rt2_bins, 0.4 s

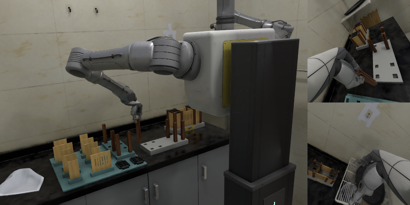R 634 -480 532, 0 0 -100, 99 -14 0, 104, tips 9 -10 133, 25 112 135, 7 113 135, -11 113 131. L 645 85 185, 0 -1 -100, -47 88 -1, 4, tips 16 -36 134, 17 -64 135, 7 -49 68, -11 -47 60. Base. Camera -608 692 647, 84 -48 -25, -51 -86 -5

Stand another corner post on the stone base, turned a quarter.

0 128 128 128 128 128 128 0 128 128 128 128 128 128 128 128 128 128 128 128 124 108 128 129 128 60 255 128 128 128 128 128 128 128 128 128 128 128 128 128 128 128
